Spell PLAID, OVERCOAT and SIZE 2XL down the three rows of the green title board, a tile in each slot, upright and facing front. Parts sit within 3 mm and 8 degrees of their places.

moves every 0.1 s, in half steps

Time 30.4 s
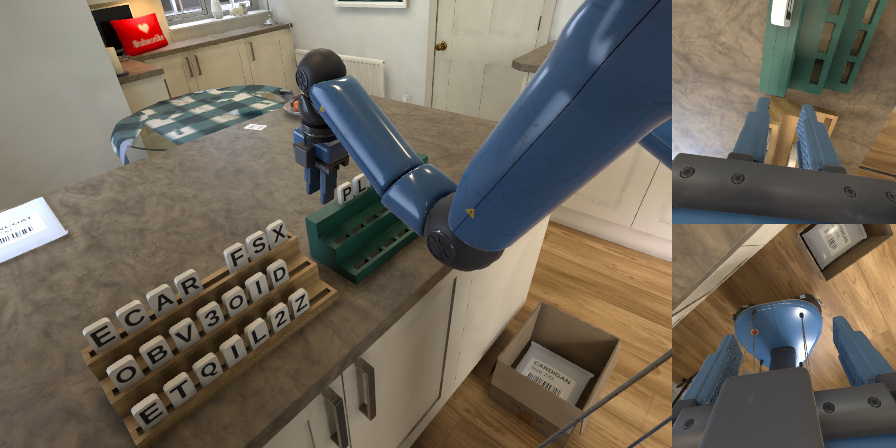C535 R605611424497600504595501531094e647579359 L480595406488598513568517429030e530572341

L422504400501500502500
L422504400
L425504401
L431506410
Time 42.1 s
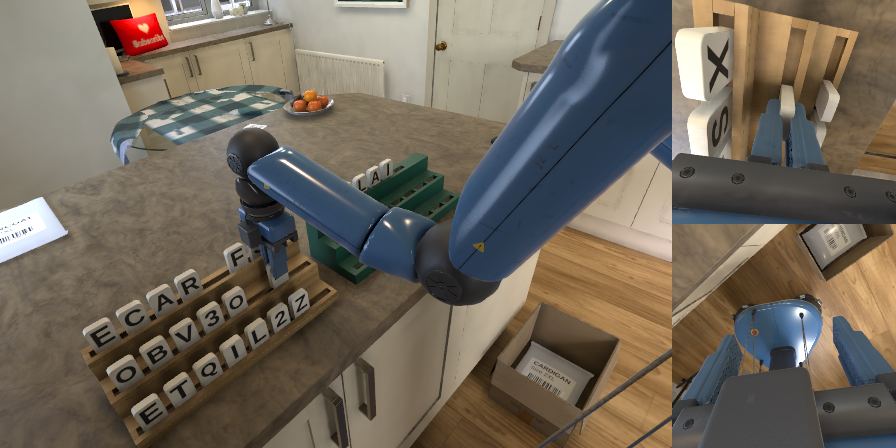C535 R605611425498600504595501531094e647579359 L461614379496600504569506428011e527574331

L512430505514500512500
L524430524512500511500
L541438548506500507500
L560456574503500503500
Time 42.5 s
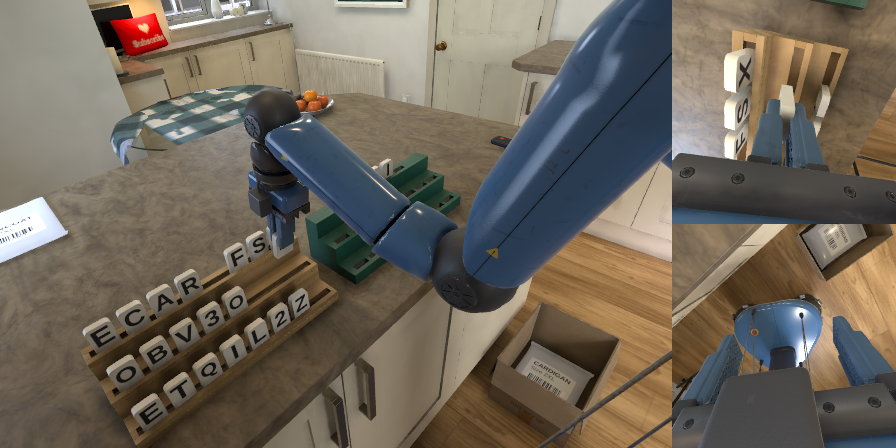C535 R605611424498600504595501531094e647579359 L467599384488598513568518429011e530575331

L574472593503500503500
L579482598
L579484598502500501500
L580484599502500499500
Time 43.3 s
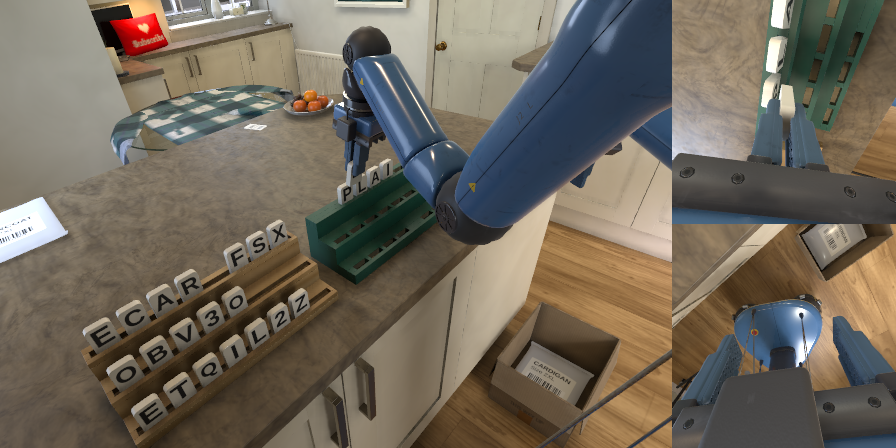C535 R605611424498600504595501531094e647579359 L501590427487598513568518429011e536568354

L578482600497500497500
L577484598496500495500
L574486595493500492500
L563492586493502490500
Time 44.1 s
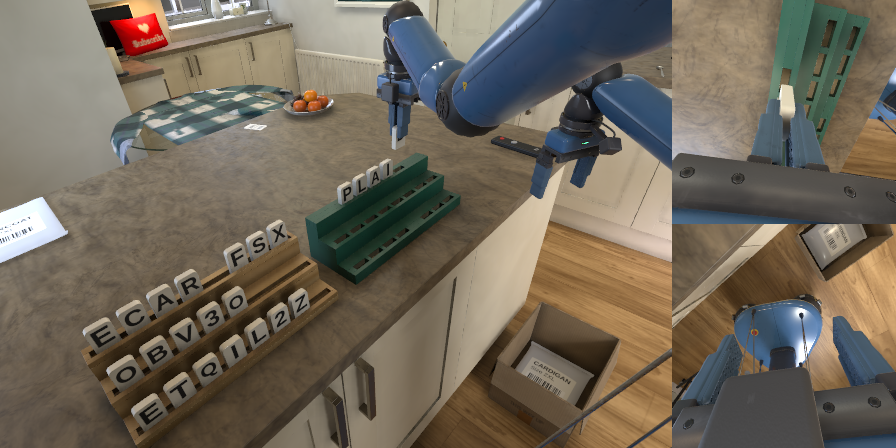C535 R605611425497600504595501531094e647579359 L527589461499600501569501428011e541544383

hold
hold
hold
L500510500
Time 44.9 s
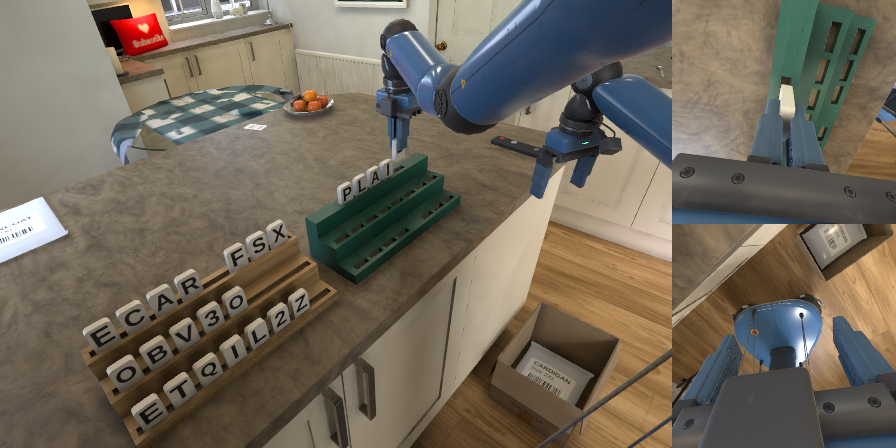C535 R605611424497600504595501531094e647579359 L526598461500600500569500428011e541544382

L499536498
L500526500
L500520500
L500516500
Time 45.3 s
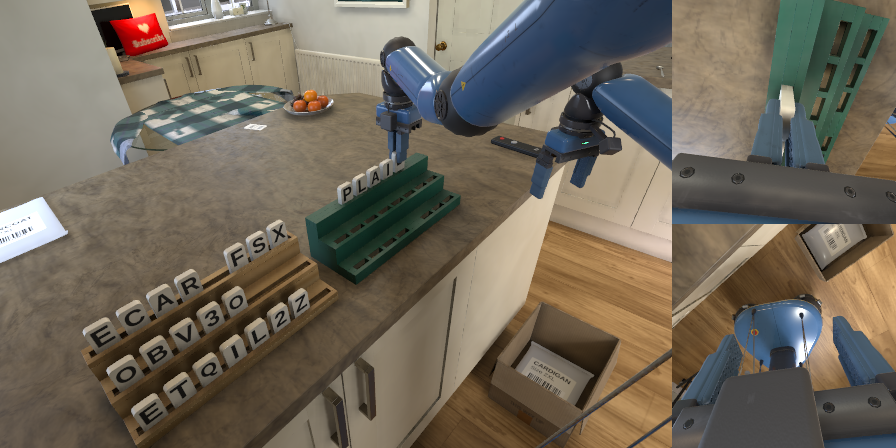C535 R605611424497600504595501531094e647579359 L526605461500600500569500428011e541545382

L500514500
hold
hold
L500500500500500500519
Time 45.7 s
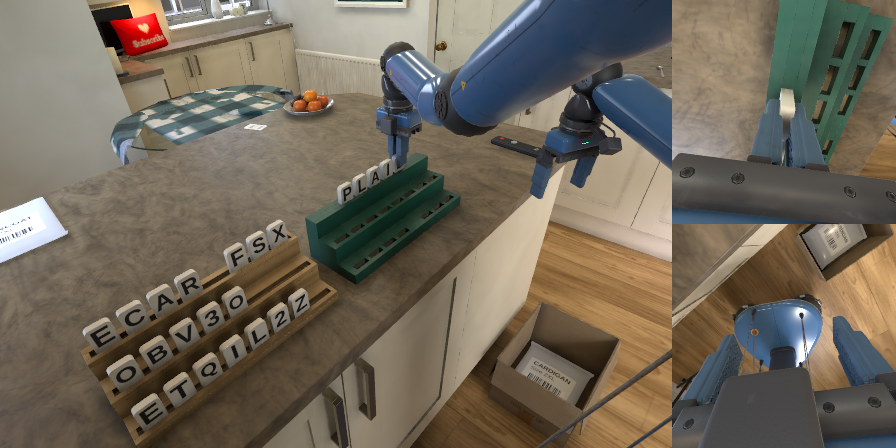C535 R605611424497600504595501531094e647579359 L526606461500600500569500428011e541545382

hold
hold
hold
hold
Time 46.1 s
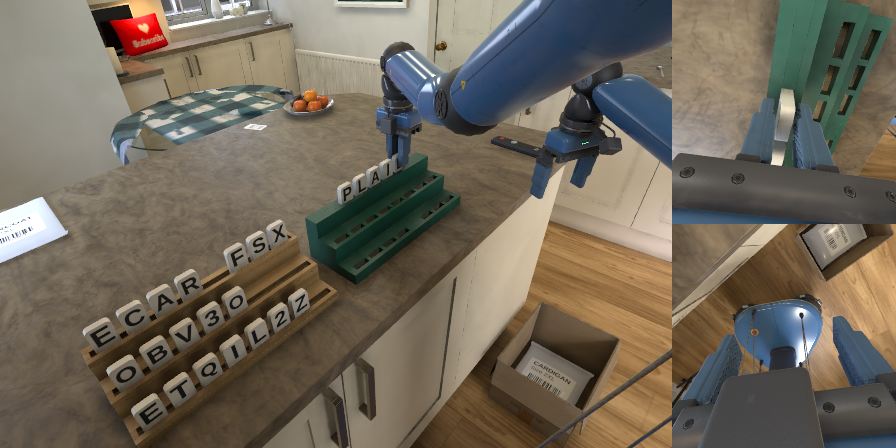C535 R605611424497600504595501531094e647579359 L526607461500600500569500428029e541545382

hold
L501498498
L501486498
L499472498
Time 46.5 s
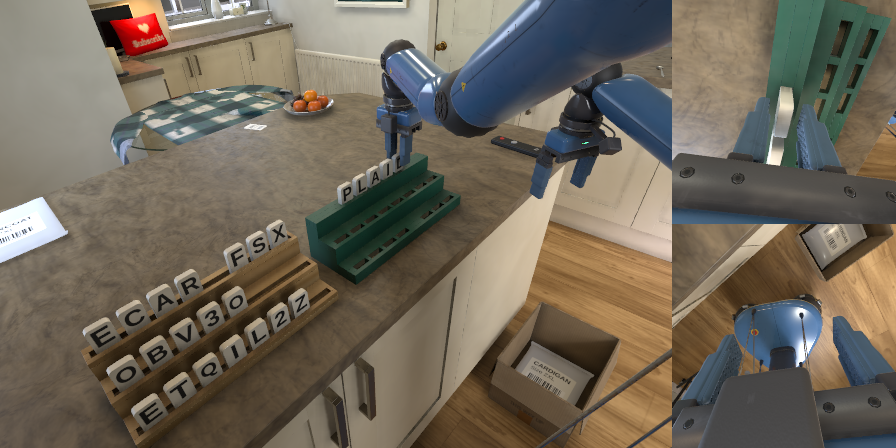C535 R605611424498600504595501531094e647579359 L526604461500600500569500428030e541545382

L493456492
L484448480
L462458455503500503500
L439474428506500507500
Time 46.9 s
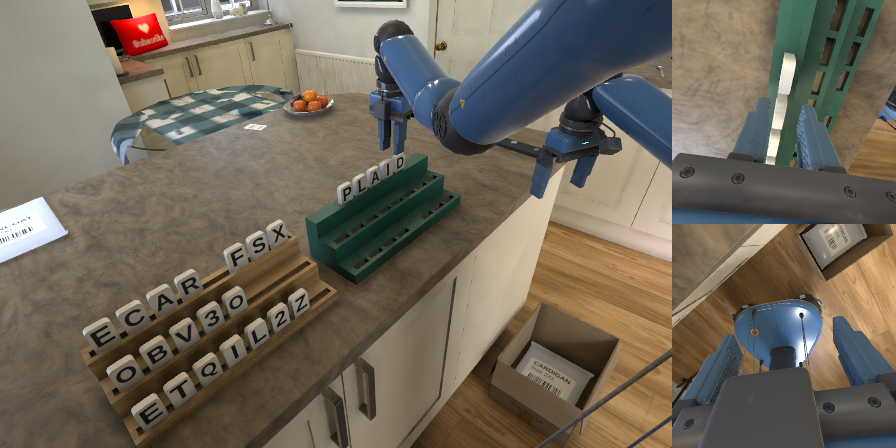C535 R605611425497600504595501531094e647578359 L520595453498600502569503428030e539550377

L425490410509500508500
L418500401509500508500
L415504398507500508500
L415504398505500509500
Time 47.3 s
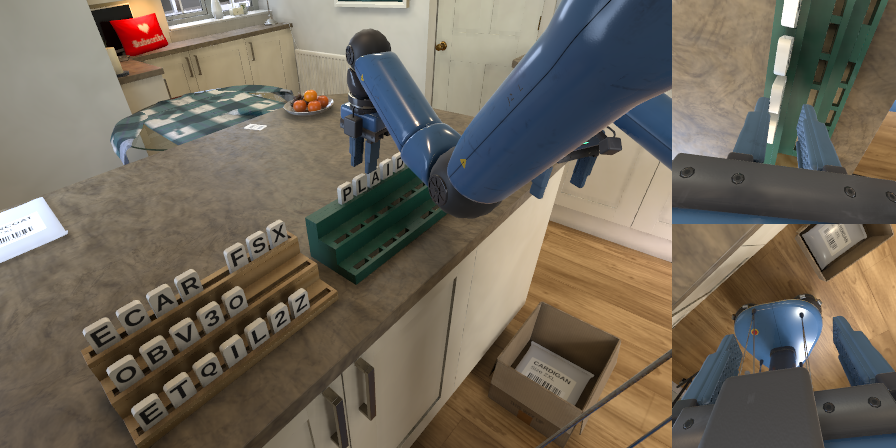C535 R605611424497600504595501531094e647579359 L502594432492599509569512429030e535564360

L418504399504500505500
L416502400503500503500
L415502398501500504500
L415504398501500504500
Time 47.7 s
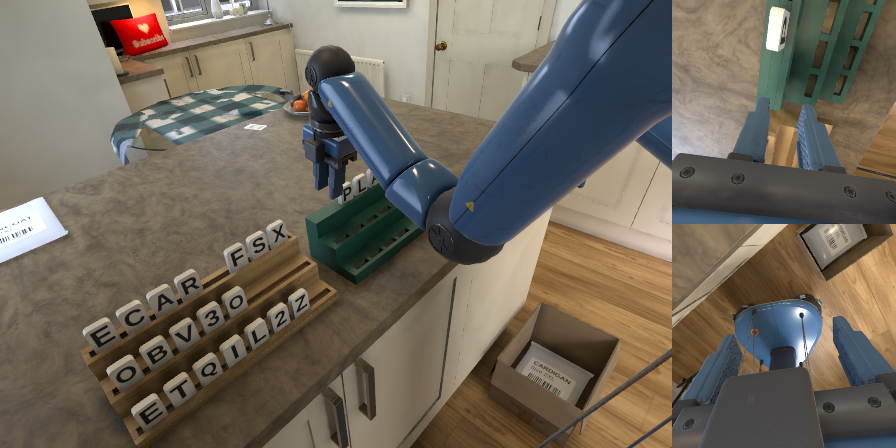C535 R605611425497600504595501531094e647579359 L483595409489599512568516429030e532571345

L416504400501500504500
L416502400
L415502398501500502500
L416502400
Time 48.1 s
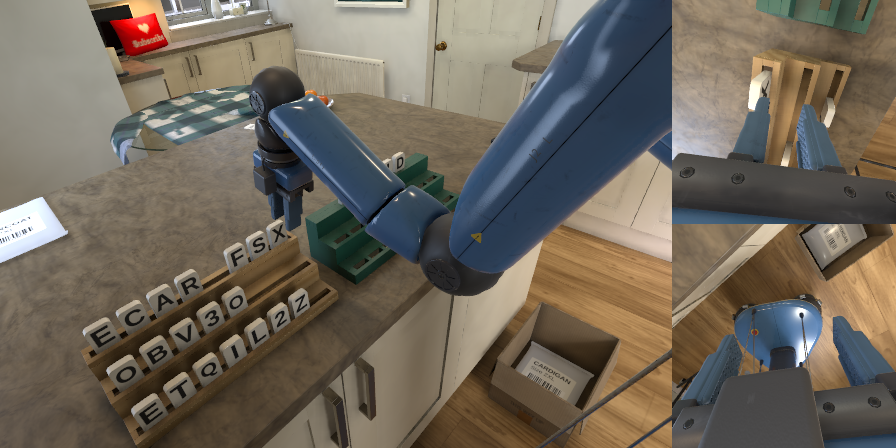C535 R605611424497600504595501531094e647579359 L464595387488598513568518429030e527573335

L416502400498500501500
L419504403496500499500
L429508417495498497500
L443514434495498497500
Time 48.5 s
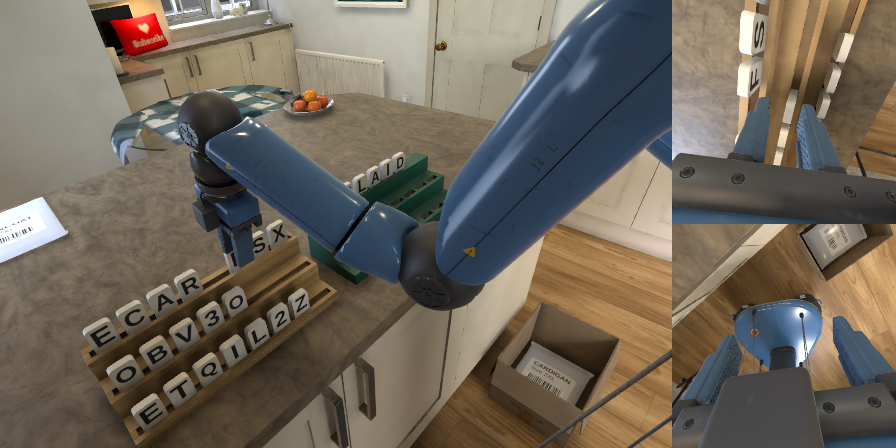C535 R605611424497600504595501531094e647579359 L448597367490599511569515429030e520572329

L465518458492500494500
L484516480491500492500
L496510493494500495500
L499502498
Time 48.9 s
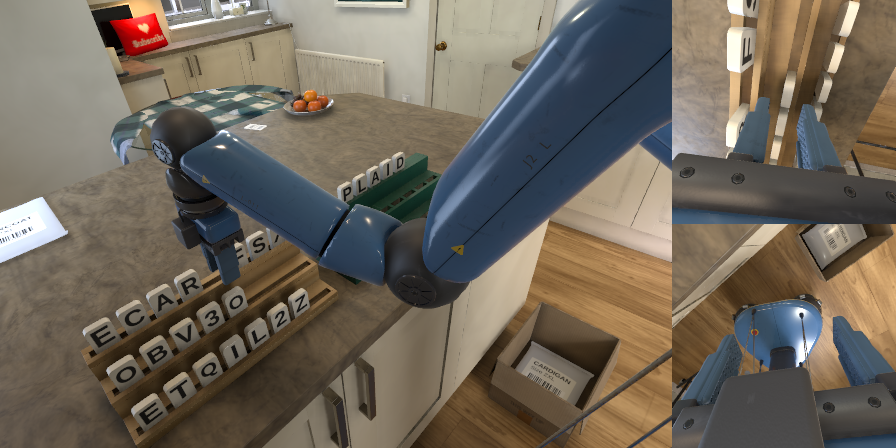C535 R605611424498600504595501531094e647579359 L444600363494600507569509428030e516570328

L500498500498500501500
hold
hold
L500516500497500497500
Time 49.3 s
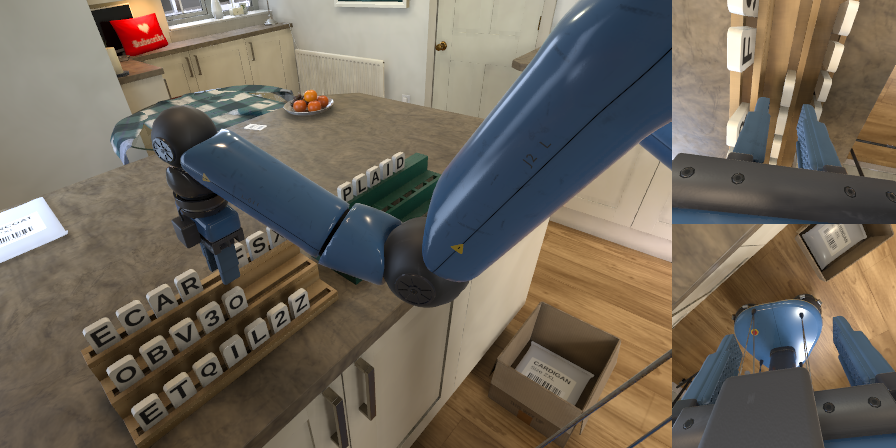C535 R605611424497600504595501531094e647579359 L444600363494600506569508428030e516570328

L502532499494500495500
L502552499494500493500
L500566500491500492500
L500554500494500493500
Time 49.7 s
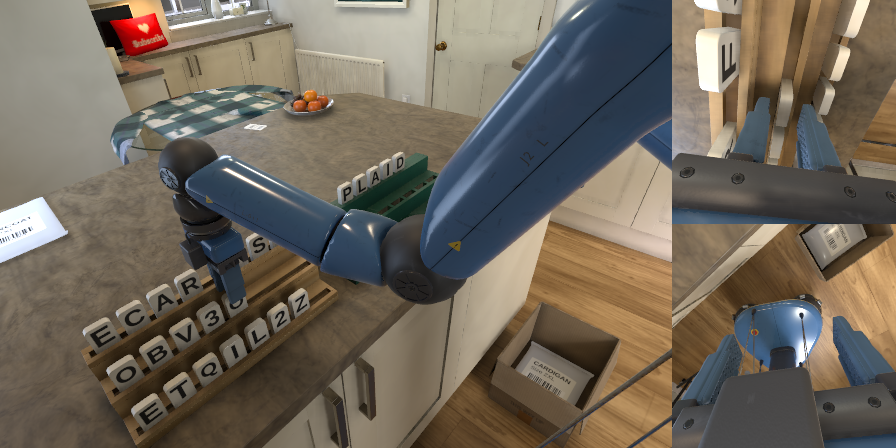C535 R605611424497600504595501531094e647579359 L444612363500600500569500428030e515570329

L500534500499500498470
L499520498
L501510498
hold
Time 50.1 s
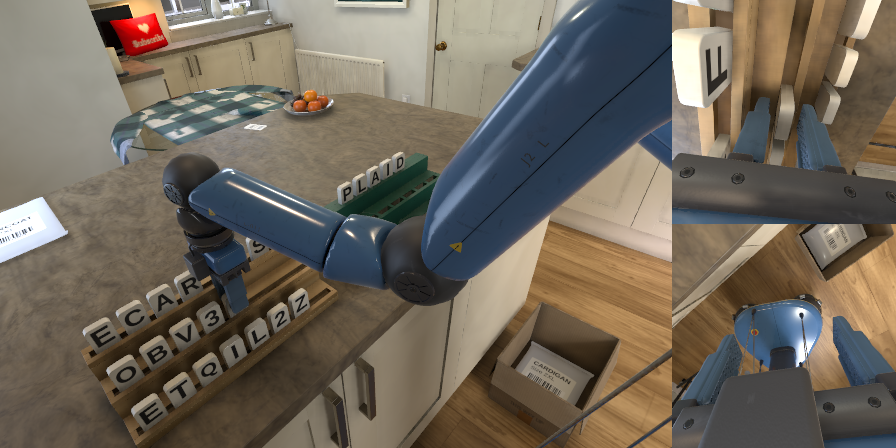C535 R605611424498600504595501531094e647579359 L444616363500600500569500428026e516570329

hold
hold
hold
hold
hold
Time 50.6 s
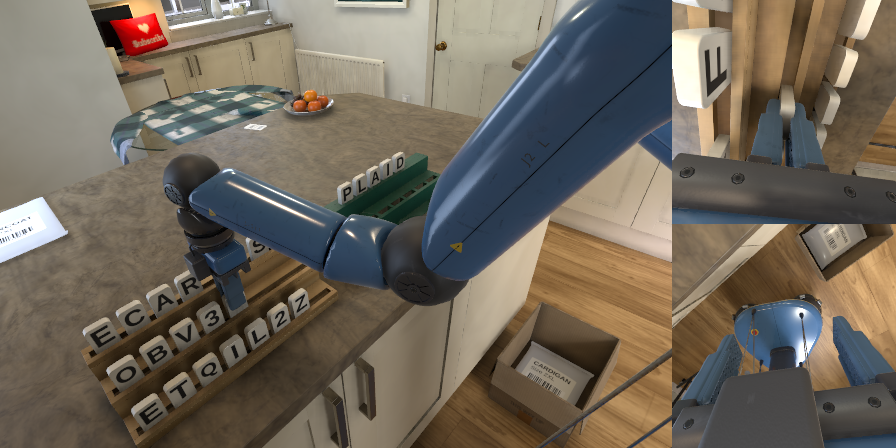C535 R605611424498600504595501531094e647579359 L444616363500600500569500428011e516570329

L502486499504500505500
L504470499510500512500
L506448498512500513500
L511432503512500511500
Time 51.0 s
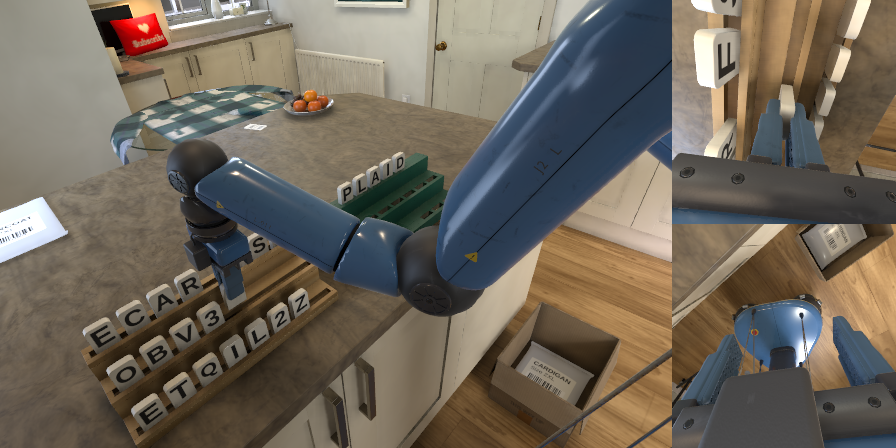C535 R605611424498600504595501531094e647579359 L445608363492599508569511428011e519572327

L530432522511500507500
L551444545507500504500
L571464569503500503500
L586484585503500503500
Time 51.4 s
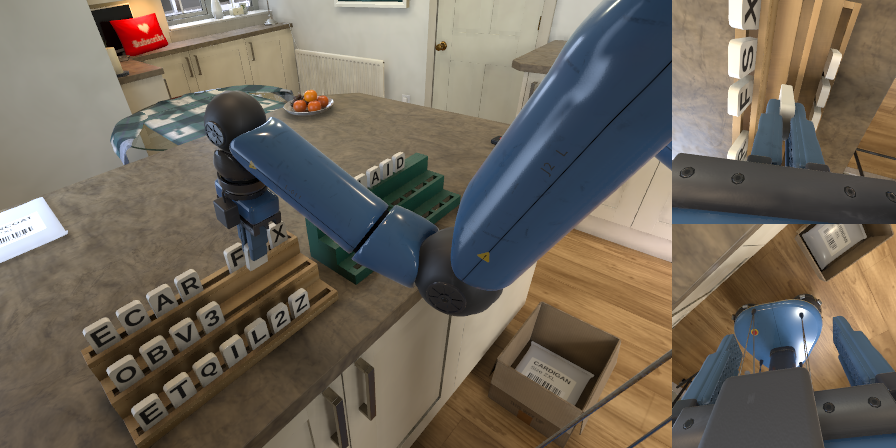C535 R605611424498600504595501531094e647579359 L458597374488598512568517429011e525574328

L591492590
L594494591502500501500
L593496589
L590496586
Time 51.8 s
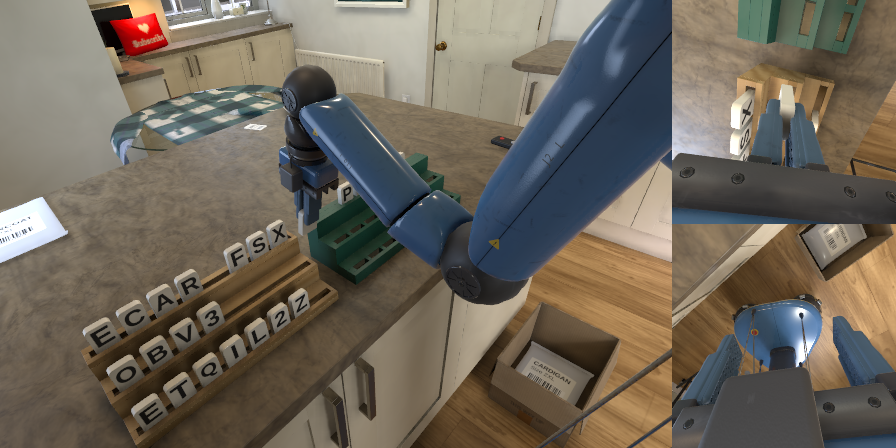C535 R605611424498600504595501531094e647579359 L479596394486598513568519429011e533575333

L577502575
L561508563499500496500
L539514541496500495500
L519516522496500495500
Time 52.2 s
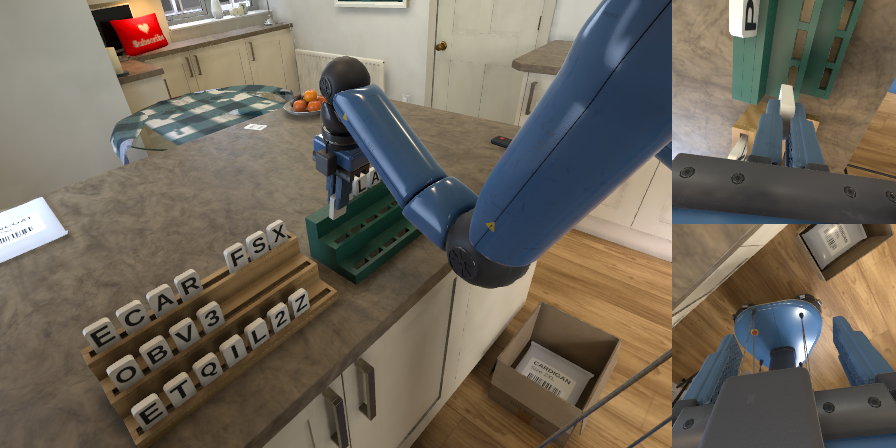C535 R605611425498600504595501531094e647579359 L490598406488599511569516429011e536574338

L507510508
L501502502499500498500
L499500498
hold
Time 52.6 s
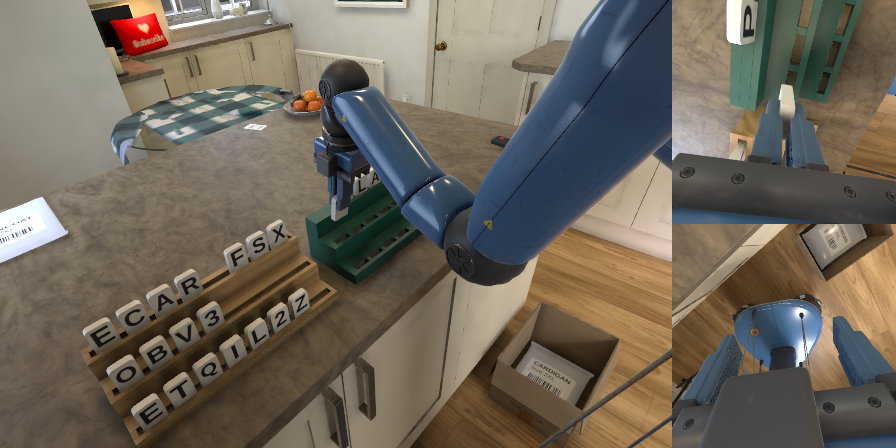C535 R605611424498600504595501531094e647579359 L491599406489599511569515429011e536574339

hold
L500510500497500497500
L498524501493500492500
L497540503488500487500
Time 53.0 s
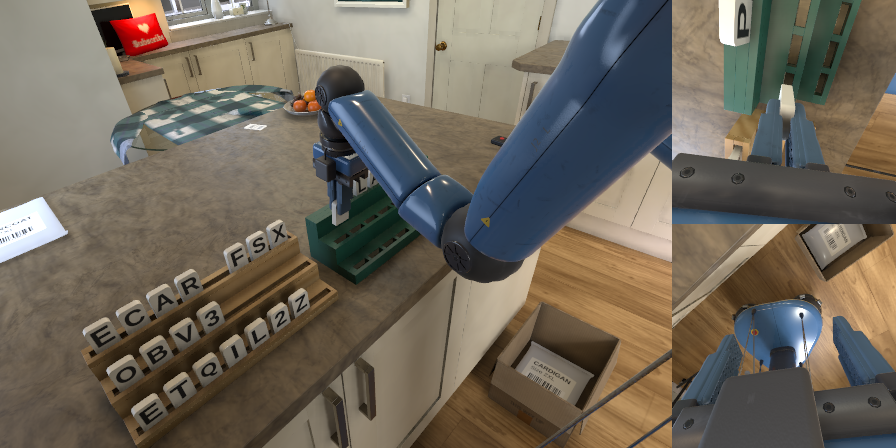C535 R605611424497600504595501531094e647579359 L491603407494600507569509429011e535573340

L495554504483500484500
L497550503
L500536500497500497500
L502524499
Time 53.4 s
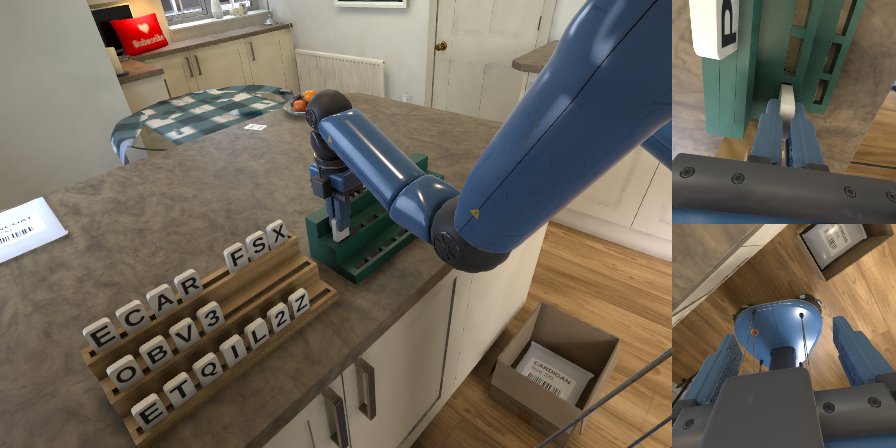C535 R605611425498600504595501531094e647579359 L490613407500600499570499428011e533572343

L501518498
L501516498
L500514500
L500510500
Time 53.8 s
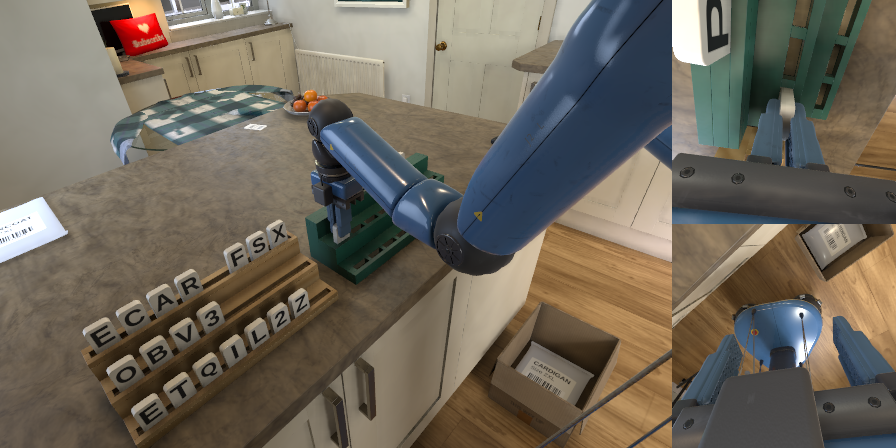C535 R605611424497600504595501531094e647579359 L490616407500600500570500428011e533572342

hold
hold
L500500500500500500519
hold
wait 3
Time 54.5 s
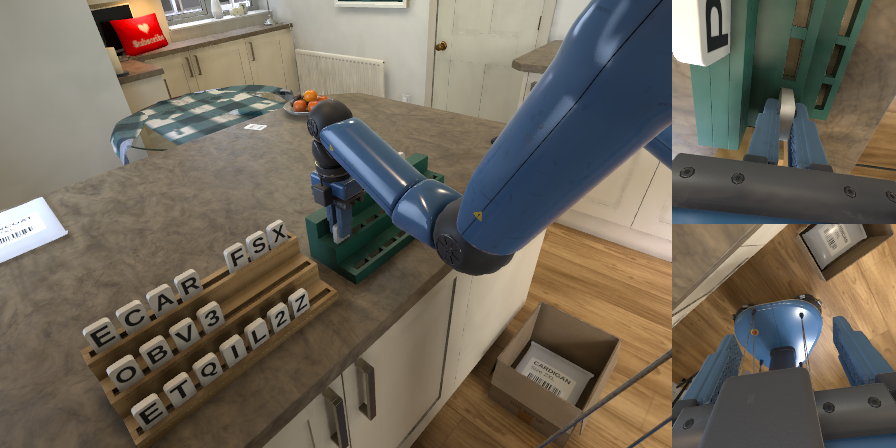C535 R605611424498600504595501531094e647579359 L490616407500600500570500428022e533572342

hold
hold
hold
L500494500503500503500
L499482498506500507500
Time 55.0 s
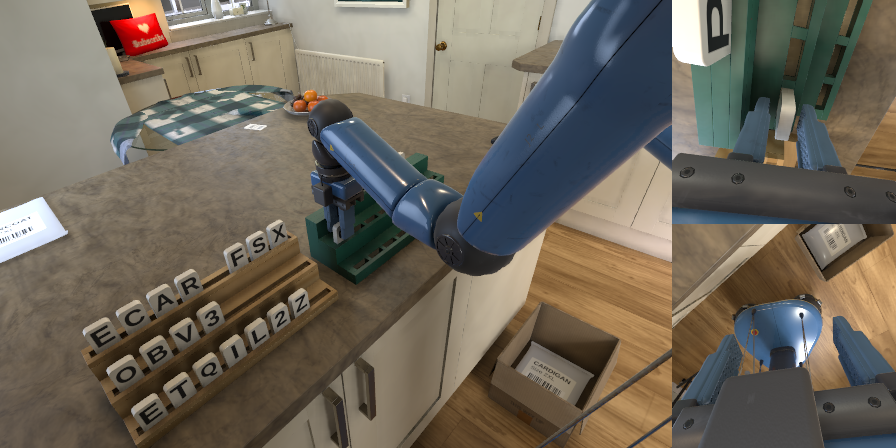C535 R605611424498600504595501531094e647579359 L490616407499600501570501428030e534573341

L493464492507500508500
L482444480509500508500
L461444461508500506500
L436458438
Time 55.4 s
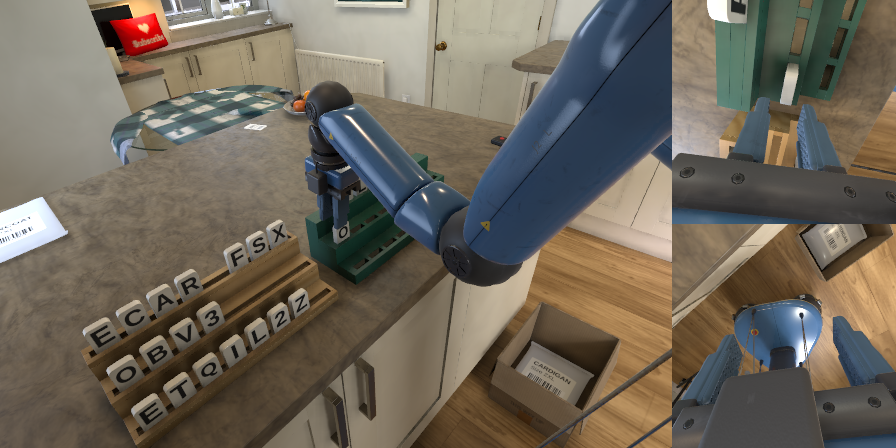C535 R605611425497600504595501531094e647579359 L486606403494600507569509429030e534574338

L418470420501500504500
L409480412503500503500
L407488411502500501500
L407488411501500504500
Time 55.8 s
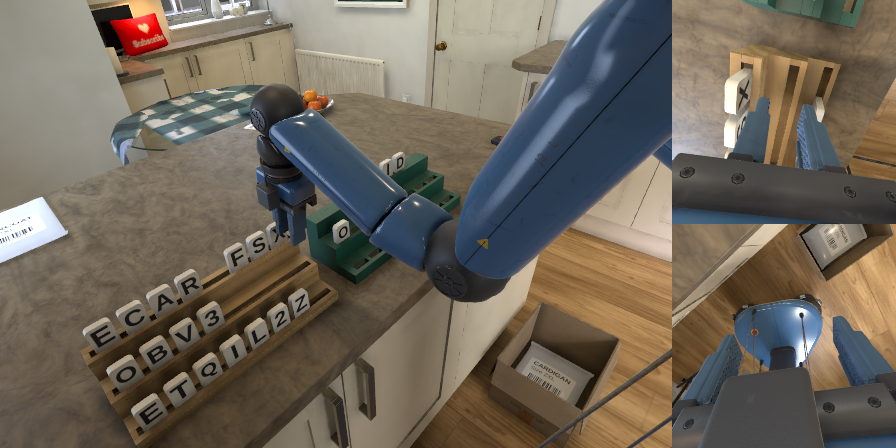C535 R605611424497600504595501531094e647579359 L466601384492599509569512429030e528574332

L409486410
L409486410498500501500
L409488410497500497500
L409490410
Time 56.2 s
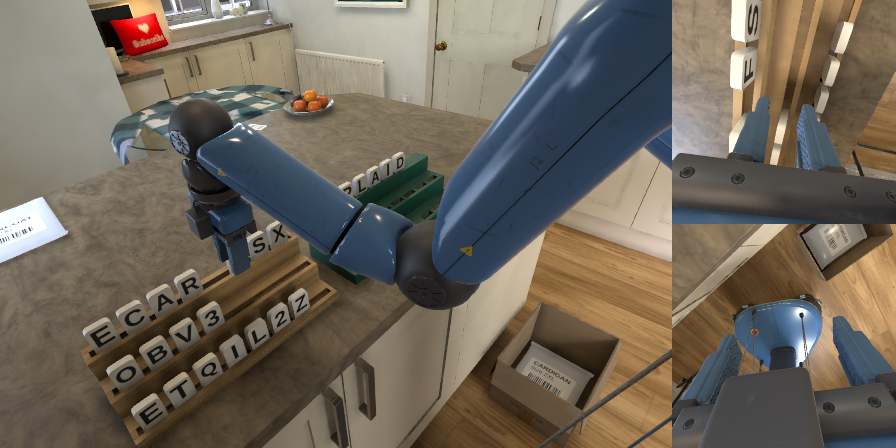C535 R605611424497600504595501531094e647579359 L445598364492599509569512429030e517570328

L415492417495500497500
L429498429492500494500
L448506451489500493500
L471514473489500493500
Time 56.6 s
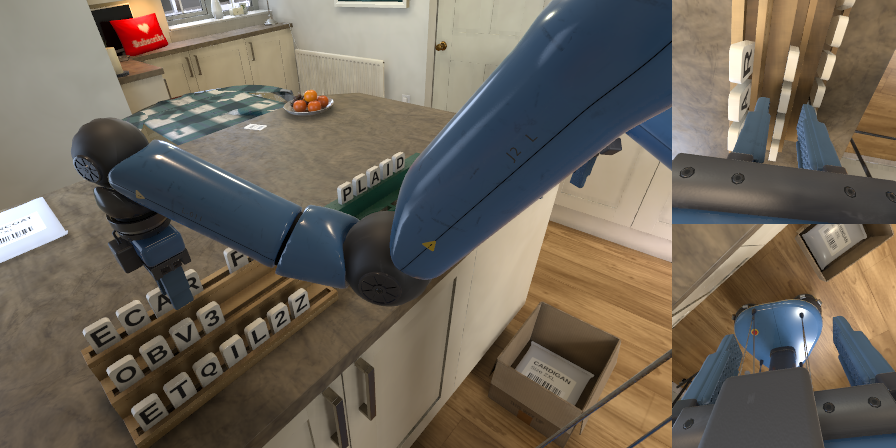C535 R605611424497600504595501531094e647579359 L429598348497600504569505428030e504564325

L488512489492500494500
L497504497495500497500
hold
hold
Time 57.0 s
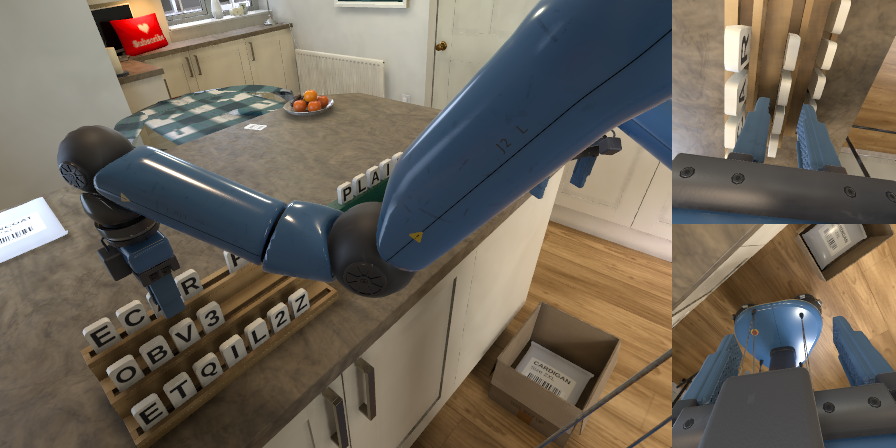C535 R605611425497600504595501531094e647579359 L428599347500600500569500428030e502562326

hold
L502516499
L502534501
L501554502
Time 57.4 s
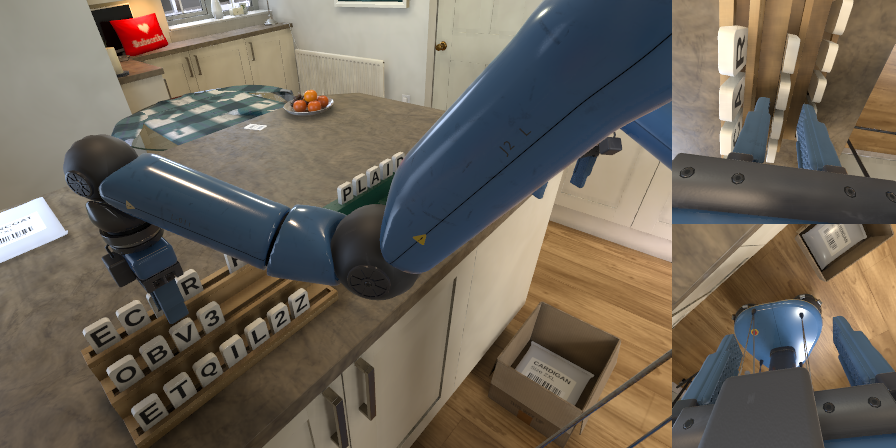C535 R605611424498600504595501531094e647579359 L428603347500600500569500428030e503563326

L501566502
L500556500
L500536500500500500470
L502518499
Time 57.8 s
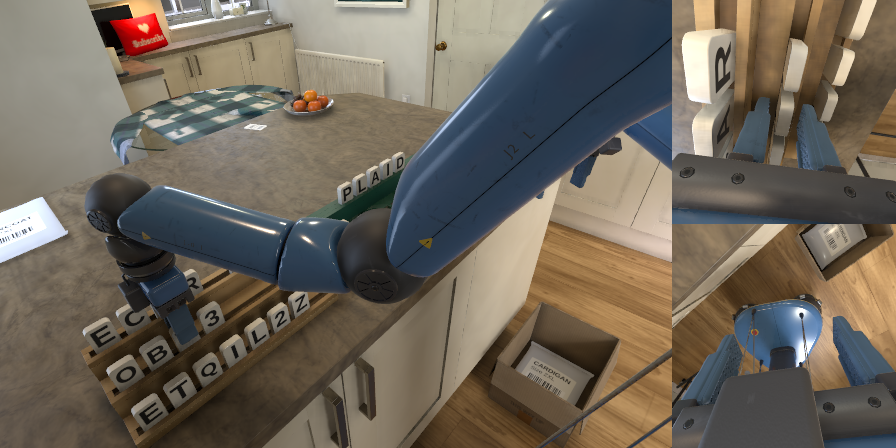C535 R605611424498600504595501531094e647579359 L428615347500600500569500428030e504564325

L502508499
hold
L500500500
hold
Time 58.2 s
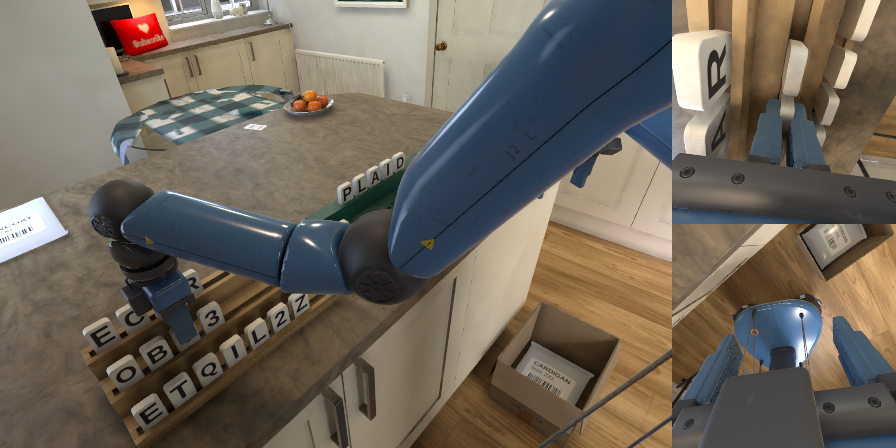C535 R605611424497600504595501531094e647579359 L428616347500600500569500428011e504564325

hold
hold
hold
L501486498506500507500
L503470497512500511500
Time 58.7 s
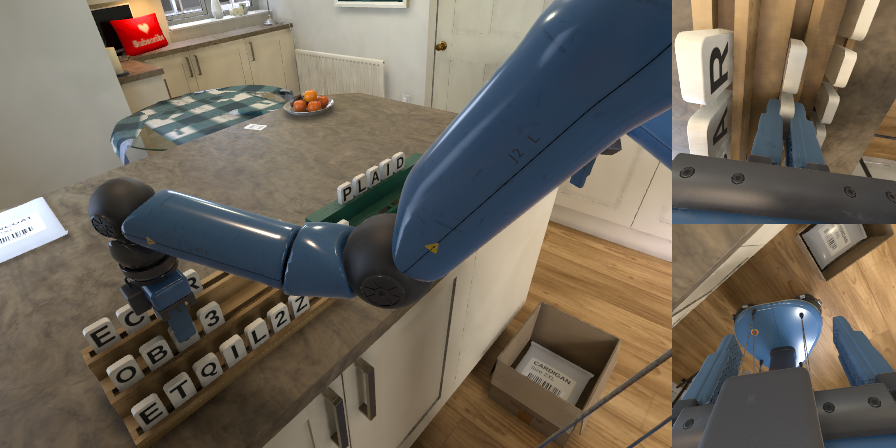C535 R605611425498600504595501531094e647579359 L428614347497600503569505428011e506565325

L505446496512500511500
L505424496512500511500
L509420502509500510500
L516428512509500508500
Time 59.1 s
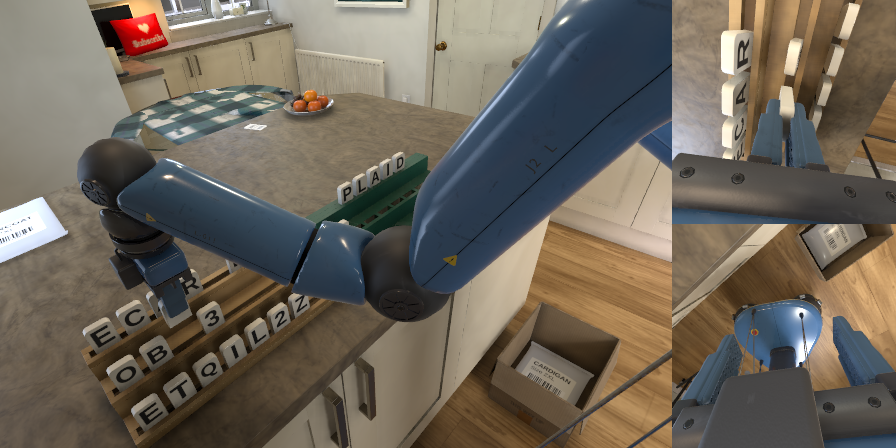C535 R605611424498600504595501531094e647579359 L430598347488599511568516429011e509568322

L538448537508500506500
L564470560506500505500
L582490578503500503500
L593500587502500501500
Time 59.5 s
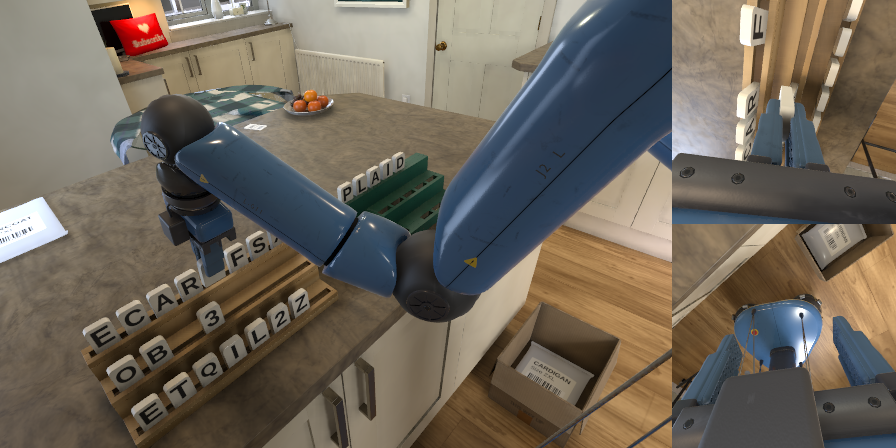C535 R605611424498600504595501531094e647579359 L445593361484598515568522430011e518572325

L596504590
L594504591502500499500
L594504591
L594506591
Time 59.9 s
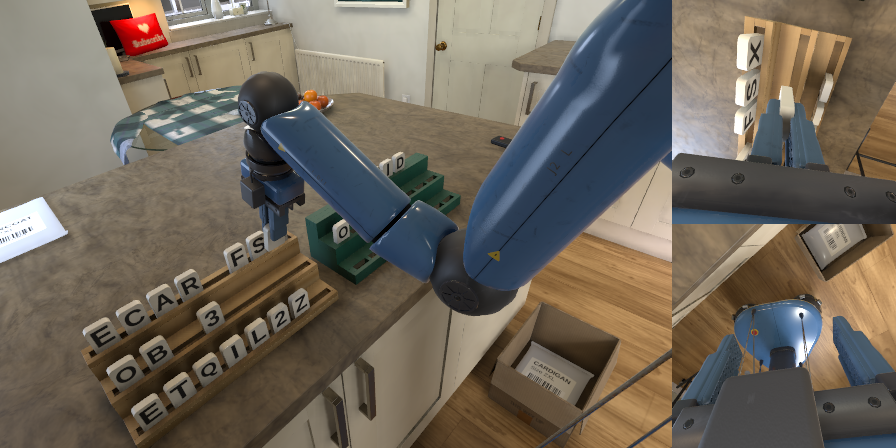C535 R605611424498600504595501531094e647579359 L466593381484597516568522430011e529575329

L594504593
L594504593
L594504593499500498500
L589506590499500496500
